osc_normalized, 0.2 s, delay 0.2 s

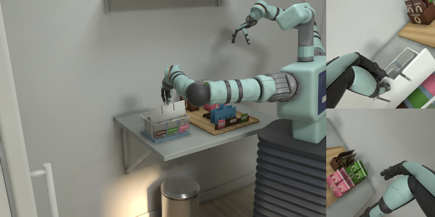R 479 -263 416, 0 0 -100, 100 -7 0, 81, tips 13 -10 103, 18 89 104, 3 90 105. L 578 263 185, 5 -9 -99, -92 39 -9, 0, tips 12 -32 104, 20 -45 105, 5 -45 105. Base. Camera -437 1459 701, 62 -71 -33, -76 -65 -2

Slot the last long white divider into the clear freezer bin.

[0.000, 0.000, 0.000, 0.000, 0.000, 0.000, -1.00, 0.000, 0.000, 0.000, 0.000, 0.000, 0.000, 0.000, 0.000, 0.000, -0.005, -0.012, -0.023, 0.033, -0.021, 0.017, 1.00, 0.000, 0.000, 0.000, 0.000, 0.000, 0.000, 0.000, 0.000, 0.000, 0.000, 0.000, 0.000]
